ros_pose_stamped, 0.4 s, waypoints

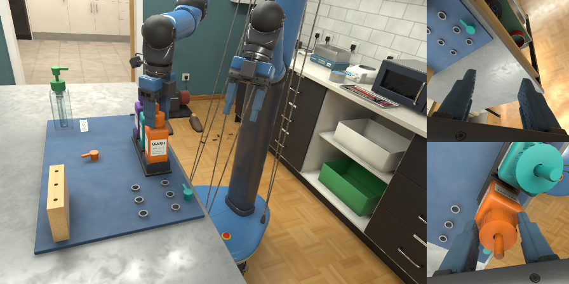R 512 225 175, 0 0 -100, -89 -46 0, 50. L 390 414 254, 35 23 -91, -54 84 0, 56. Base. Camera 830 881 532, -54 -68 -50, -82 57 12
right_pose: {position: {x: 0.5121, y: 0.2247, z: 0.1748}, orientation: {x: 0.853, y: -0.521, z: 0.001, w: 0.000}}
right_gripper: {position: 0.0499}
left_pose: {position: {x: 0.3897, y: 0.4140, z: 0.2538}, orientation: {x: -0.273, y: 0.938, z: 0.060, w: 0.206}}
left_gripper: {position: 0.0556}
base: {forward: 0.0000, left: 0.0000, turn_left: 0.000}

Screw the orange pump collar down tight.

right_pose: {position: {x: 0.5123, y: 0.2248, z: 0.1751}, orientation: {x: 0.975, y: -0.221, z: 0.000, w: 0.000}}
right_gripper: {position: 0.0358}
left_pose: {position: {x: 0.3899, y: 0.4137, z: 0.2541}, orientation: {x: -0.273, y: 0.938, z: 0.060, w: 0.206}}
